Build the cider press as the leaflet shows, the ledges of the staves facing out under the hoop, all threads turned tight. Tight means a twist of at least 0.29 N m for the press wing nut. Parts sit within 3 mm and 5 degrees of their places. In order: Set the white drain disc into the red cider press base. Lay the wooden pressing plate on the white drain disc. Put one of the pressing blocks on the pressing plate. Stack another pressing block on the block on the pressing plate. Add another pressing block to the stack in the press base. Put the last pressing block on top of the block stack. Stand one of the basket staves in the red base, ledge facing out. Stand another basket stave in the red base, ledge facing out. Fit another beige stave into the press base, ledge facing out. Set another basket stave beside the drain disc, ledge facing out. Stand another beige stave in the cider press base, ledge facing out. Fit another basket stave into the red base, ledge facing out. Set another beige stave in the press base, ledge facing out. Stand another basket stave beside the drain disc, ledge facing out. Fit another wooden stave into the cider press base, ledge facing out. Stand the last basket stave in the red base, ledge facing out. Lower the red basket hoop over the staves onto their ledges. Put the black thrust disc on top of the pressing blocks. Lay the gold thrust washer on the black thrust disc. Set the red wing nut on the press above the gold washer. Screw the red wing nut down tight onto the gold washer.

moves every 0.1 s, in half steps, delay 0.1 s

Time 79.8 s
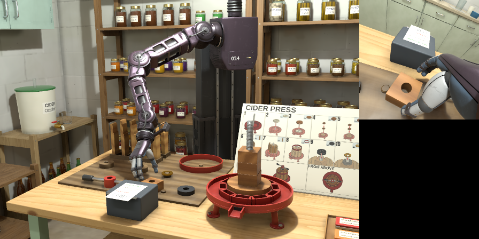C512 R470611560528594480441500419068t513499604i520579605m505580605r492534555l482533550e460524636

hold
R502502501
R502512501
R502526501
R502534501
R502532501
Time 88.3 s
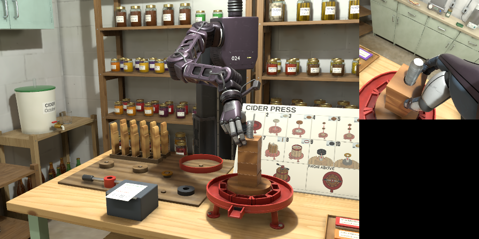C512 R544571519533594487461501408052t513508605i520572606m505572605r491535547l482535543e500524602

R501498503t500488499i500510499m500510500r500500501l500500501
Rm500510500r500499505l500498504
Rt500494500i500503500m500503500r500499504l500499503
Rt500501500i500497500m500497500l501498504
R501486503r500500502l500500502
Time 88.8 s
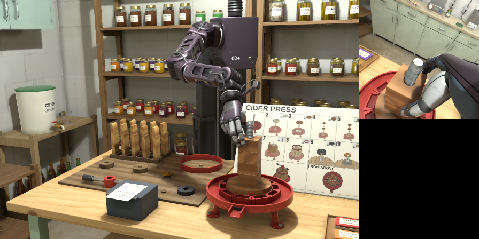C512 R544571519533594487461501408073t513496604i520582605m505582605r491534551l481534546e500524602

R501466503m500498500
R502444504t500501500r500500502l500500501e491474492
R503432502l501500501e488464492
R503428502r500500502
R501424503l500500501
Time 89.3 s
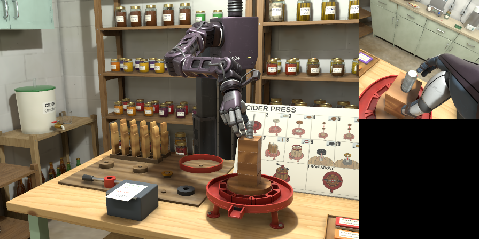C512 R544562519533594487461501408067t513499604i520578605m505579605r491534553l482533548e498519602

R501430503t500506500i500495500m500495500r500500502l500499502
R501440503
R503458502t500506500i500495500m500495500
R503478502t500505500i500495500m500495500
Rt500505500i500497500m500498500
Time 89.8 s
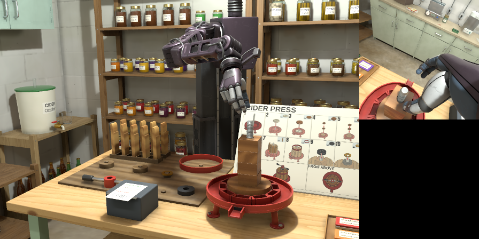C512 R544546519533594487461501408056t513505604i520574605m505574605r491534555l482533550e497513600

Rt501518499i500491500m500492499r500500498l501500498
Rt500508500i500496500m500496499r500500499l501500499
Rt499496500i500501500m500501500
Rt499489501i499507501m500499499
Rt500485501i498512501m499483491
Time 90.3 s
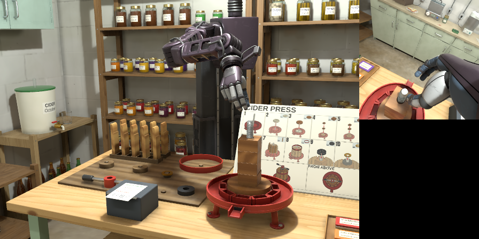C512 R544546519533594487461501408039t513516604i520567605m505568605r491534554l482533549e497513600

Rt500483500i495516500m499470475
Rt501483499i495515498m500473463r500500501
Rt500489498i495510498m501486469l500500501
Rm501497486
Rt500498499m500499495
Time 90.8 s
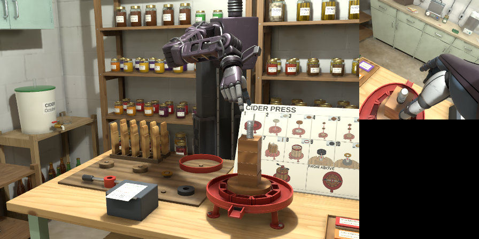C512 R544546519533594487461501408059t513492604i514588604m505537569r491534555l482533550e497513600

Rm500500497
hold
B501504495
B503510485
B505518474
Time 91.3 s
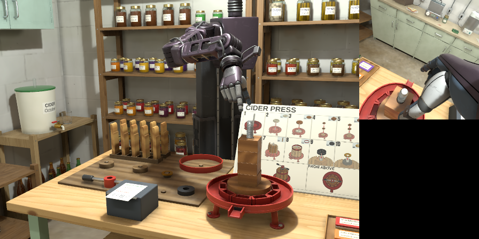C512 R544546519533594487460501408060t513490603i513587604m505537562r491534555l482533550e497513600

B508526464
B510533454
B512539445
B514544437
B516549430
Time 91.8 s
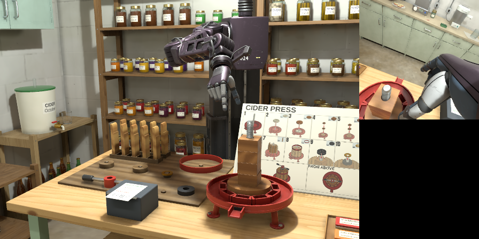C512 R533546522530594482448501415060t513490603i513588604m505537562r491534555l482533550e499513609

B518552425
B519555421
B520556419
B519556419
B519556419
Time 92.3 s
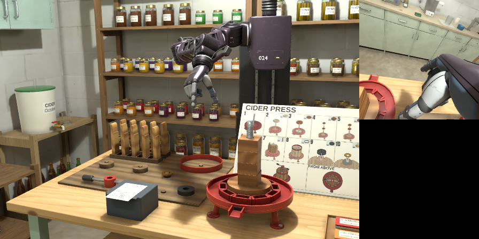C512 R515545533524594474426501432060t513490603i513588604m505537562r491534555l482533550e505513626

B519555421
B518552425
B516549430
B515545436
B513539444
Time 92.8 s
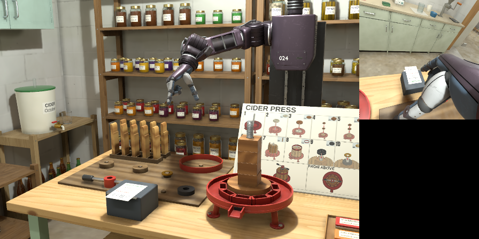C512 R499546548516594469410501456060t513490603i513588604m505537562r491534555l482533550e516513641

B510533453
B508526462
B506519473
B503511484
hold
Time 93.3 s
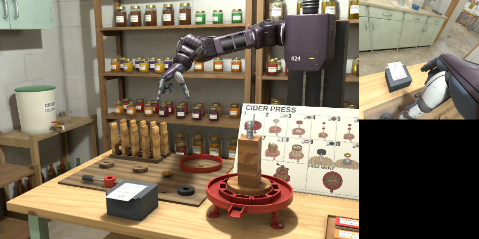C512 R492546559511594466404501471060t513490603i513588604m505537562r491534555l482533550e524513647

hold
hold
hold
hold
hold
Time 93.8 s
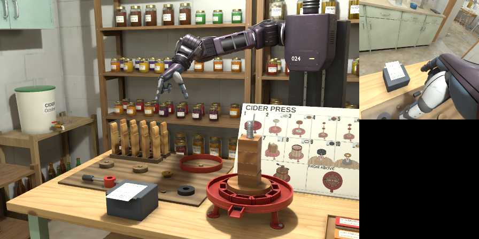C512 R492546560511593466404501472060t513490603i513588604m505537562r491534555l482533550e525513648

hold
hold
hold
hold
R496506524502494501500t500503501i500497501
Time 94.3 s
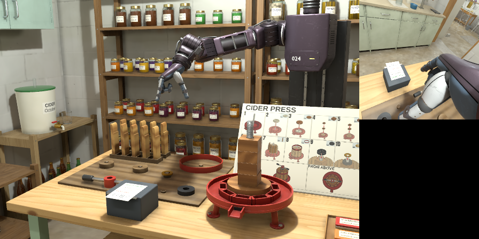C512 R492546560511594466404501472060t513490603i513588604m505537562r491534555l482533550e525513648

R486514551504488505500t500517501i500488501
R474524583506482506500i500488501
R468530603507476507500t500514501i500489500
R464534613509474508500t500506500i500497499
R464534613509472508500i500496500
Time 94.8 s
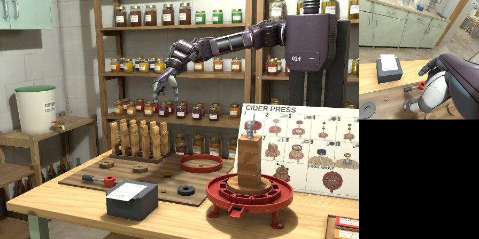C512 R486551577511595472409498459036t513507605i513574606m505537562r491534555l482533550e522514662

R466534611510472507500t500503500i500499500
R464534613510472507500t500511499i500491500m500500499r500500499l500500499
R464534613509472508500t499500500i500499500m500500501r501500500l500501500
R465534616509472508500t500511499i501487499m500500499r500500499l500500499
R465534616509472508500t500495500i500502500m500500501r500500501l500500501
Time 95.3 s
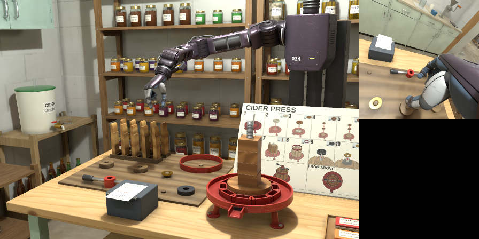C512 R476560605509598482422496438027t513513604i513568605m505537562r492534555l482533550e522512685

R463534615509472508500
R464534613509472508500
R464534613511472509500
R466536611512472508500
R466536611512472508500l500500499
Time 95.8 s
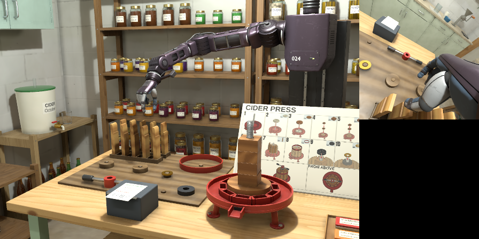C512 R467569635505600492439497421031t513510604i513569605m505537563r492534556l482533551e525508699

R465536609509474508500
R469540602509476508500
R477544578506480506500
R487542549505486503500
R496528521
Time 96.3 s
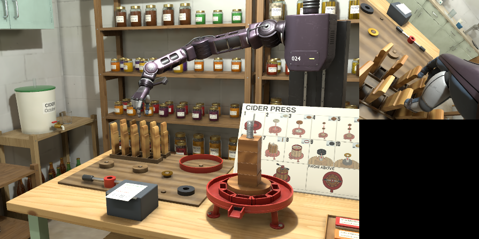C512 R458580659501600499456499410031t513509604i513569605m505537563r492534556l482533550e526512700

hold
hold
hold
hold
hold
R502498497
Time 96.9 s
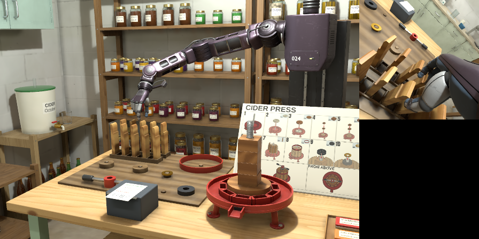C512 R458582661501600500457500410031t513509604i513569605m505537563r492534556l482533550e526515698

hold
R502498497
hold
hold
hold
R504514498499498502500
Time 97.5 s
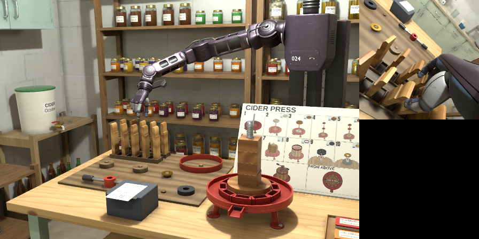C512 R458582660501600500457500410031t513509604i513569605m505537563r492534556l482533550e526515698

R504530498499496502500
R504540498
R504536498
R504522498
hold
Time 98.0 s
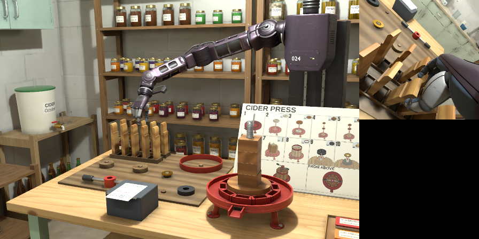C512 R458588660500600499459499409031t513509604i513569605m505537563r492534556l482533550e526521693

hold
Rt500506500i500495500
hold
Ri500495500
Rt500504500i500495500
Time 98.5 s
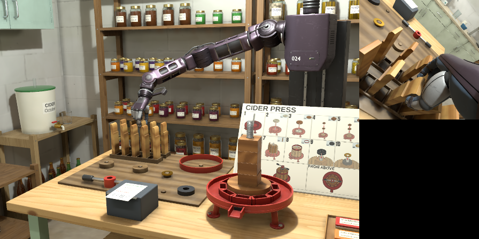C512 R458590660500600499459499409025t513514604i513565605m505537563r492534556l482533550e526522692

Rt500504500i500495500
Ri500495500
Rt500505499i500494499m500500499
Rt501520495i502480494m500500497r500500498l501500499
Rt503533489i505468487l501500498
Rt504536485i506465484m500500497r500500497
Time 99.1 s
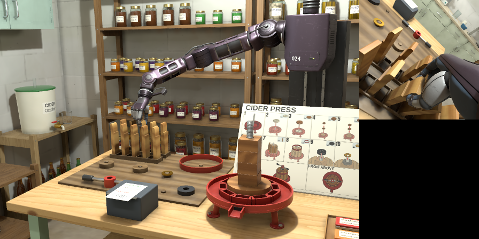C512 R458590660500600499459500409019t513517604i512560605m505537562r492534555l482533550e526521693

Rt504537484i507464483m500500497l501500498
Rt504537484r500500498l501500498
R504494501m500500497r500500498
R504480501r500500498l500500498
R503466499e495472516
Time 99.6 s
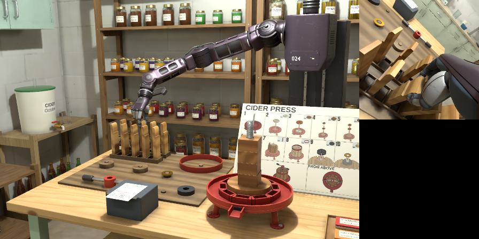C512 R458590660500600500459500409018t513518604i512560605m505537557r492534552l483533546e526521693

R504460498m500500498r500500498l500500498
R503464499
R504476501
Rm500501498r500501498l500501499
R504498498
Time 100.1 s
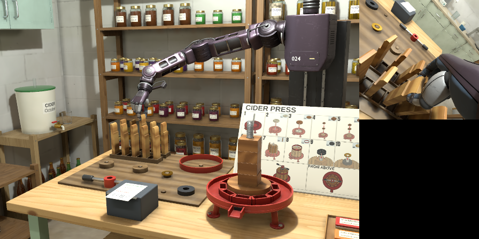C512 R458583660500600500459500409018t513518604i512560605m505537554r492534550l482533544e525515697

hold
hold
R503466499
R503430499r499501499l500501499
R503392499
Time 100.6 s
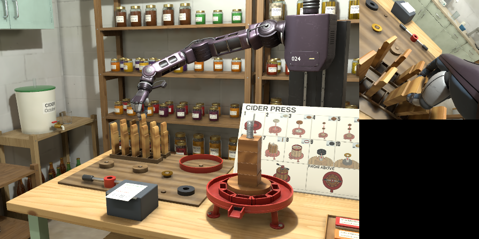C512 R458581660500600500459500409018t513518604i512560605m505538553r492534548l482534543e525514698

R507374497
R516366487500498500500
R531376468
R553406437501496503500
R572444411499494504500
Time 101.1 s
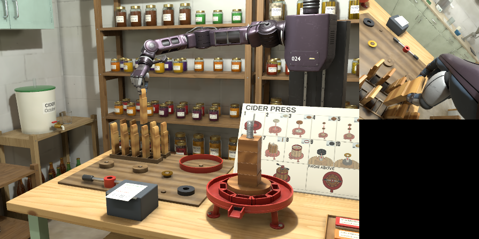C512 R460552657500600500459500409018t513518604i512560605m505538553r491535547l482535543e528500707

R586470394498492503500
R589480389498492503500
R591484390498492503500
R590484392498492503500
R591484390498492503500
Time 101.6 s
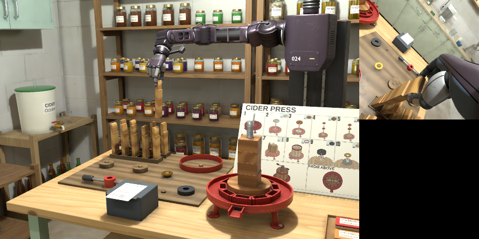C512 R480543633495600500465498406018t513518604i512560605m505538553r491535547l482535543e528498709

R591484390498492506500
R591484390498490506500e476530434
R590484392498492503500e477528423
R589484393498492503500e479528412
R590484392499492504500
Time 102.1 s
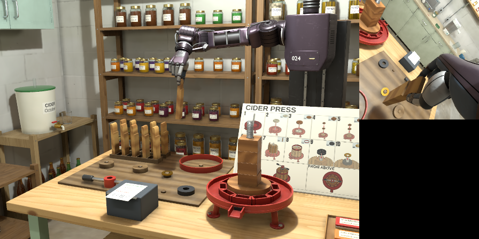C512 R502539606491600498472495404018t513518604i512560605m505538553r491535547l482535543e523506694

R591482390498492506500
R590482392498492506500t503536484r500501500e493502390
R592484393497492505500e498478389
R591482394498492506500e503456392
R592482393498492506500e513448384
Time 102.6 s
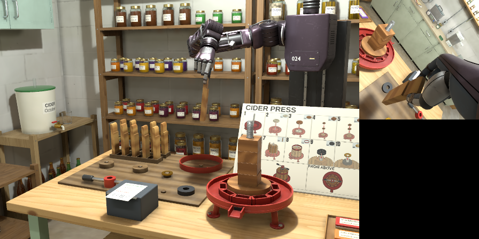C512 R524535579487599496478494403018t513518604i512560605m505538553r491536547l482535543e520509667

R592482393498492506500e524448382
R592484393498492503500e535454384
R592482393498492503500e548462386
R592484393497492505500e558472390
R591486394498492506500e569488390
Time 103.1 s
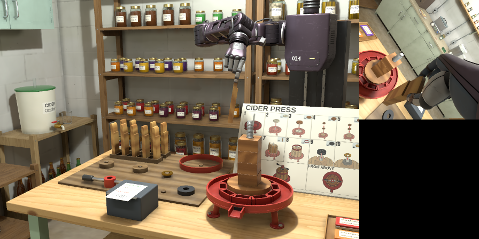C512 R546531552483598495485492401018t513518604i512560605m505538553r491536547l482535543e527497638

R591490394498492506500e581494395
R591496394497492505500e588498402
R586522401497492505500e591514411
R578546410496492502500e590524425
R552590443e564556453
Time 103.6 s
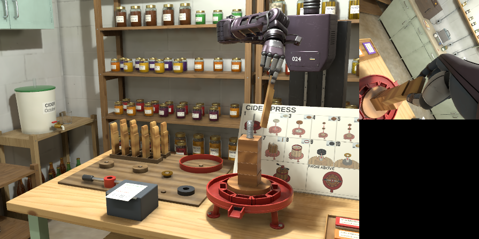C512 R567530525479597492492491401018t513518604i512560605m505538553r491536547l482535543e548495612

R525620473497498501500
R504634493
R501634503
R501606503
R502574504
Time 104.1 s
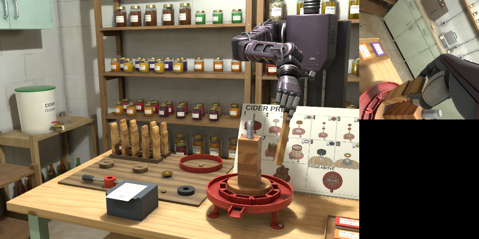C512 R574558517478597491495490401018t513518604i512560605m505538553r491536547l482535543e558511606

R503540502
R501518503
hold
R502500501
hold
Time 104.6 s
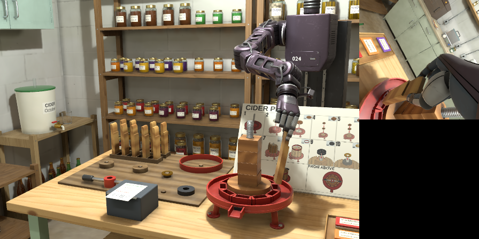C512 R574569517478597491495489401018t513518604i512560605m505538553r491536547l482535543e560517607

hold
R502498501
hold
R499498504
hold
Rt502536484
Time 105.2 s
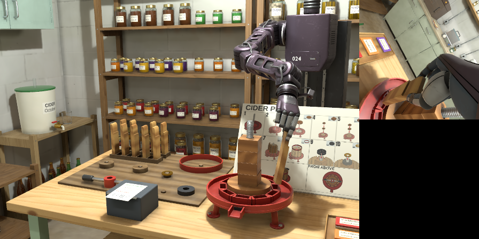C512 R574569517478597491495489401018t513518604i512560605m505538553r491536547l482535543e560517607

R503500502502500501500
hold
hold
R504506501499502504500
R506514502498504506500
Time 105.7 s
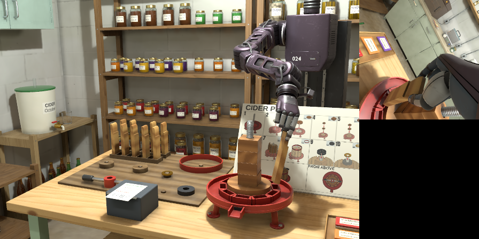C512 R574569517478597492495490401018t509518604i512560605m505538553r491536547l482535543e560517607

hold
R503504502t507536484
hold
hold
hold
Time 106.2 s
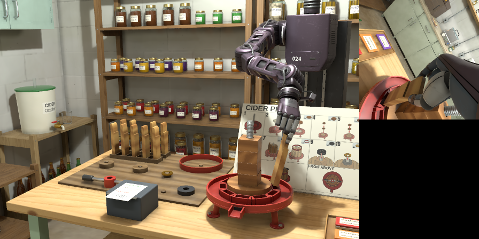C512 R574571518475597491493489401018t510518604i512560605m505538553r491536547l482535543e561519607

R502500501497510498500
R504500501496520495500
R504500501496516495500
hold
Rt507537484
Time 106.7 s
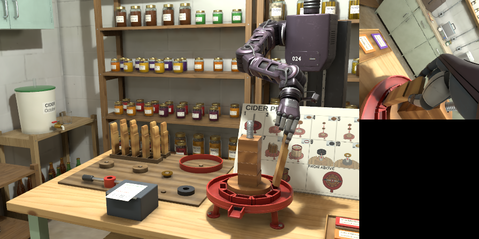C512 R574571518477597492484488402018t510518604i512560605m505538553r491536547l482535543e562520606

hold
hold
R502502501499498502500
R502508501499494502500
R506508506e494496501
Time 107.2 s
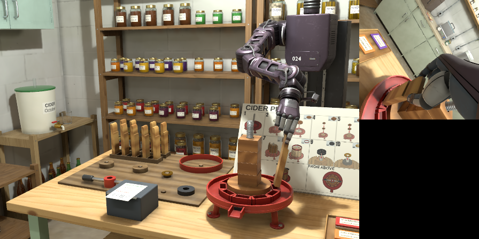C512 R574571517477597491484487402018t512518604i512560605m505538553r491536547l482535543e562520606

R509502508e494494501
R508500505
R503504502501500498500
R494506498504500493500
R484502495505500489500
